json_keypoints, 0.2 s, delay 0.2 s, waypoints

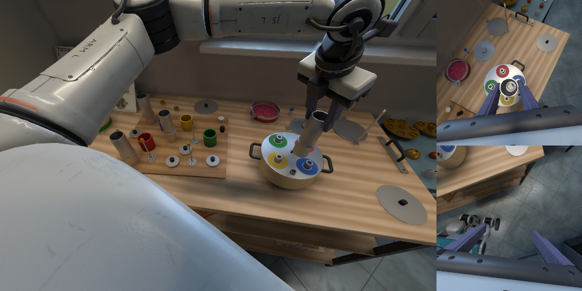R 269 -349 305, 0 0 -100, 0 -100 0, 128. L 572 28 270, 34 -16 -93, -43 -90 0, 47. Base. Head 36 49. Camera 133 46 558, 53 39 -75, 59 -81 0
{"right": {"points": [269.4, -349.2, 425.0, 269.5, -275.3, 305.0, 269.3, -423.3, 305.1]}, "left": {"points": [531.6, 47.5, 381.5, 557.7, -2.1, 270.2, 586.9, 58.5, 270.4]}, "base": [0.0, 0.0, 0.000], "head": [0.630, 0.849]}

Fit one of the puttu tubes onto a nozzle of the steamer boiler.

{"right": {"points": [270.2, -348.5, 425.0, 270.3, -274.5, 305.0, 270.1, -422.5, 305.0]}, "left": {"points": [533.5, 36.7, 381.5, 561.8, -8.4, 270.3, 586.5, 42.9, 270.3]}, "base": [0.0, 0.0, -0.001], "head": [0.616, 0.848]}
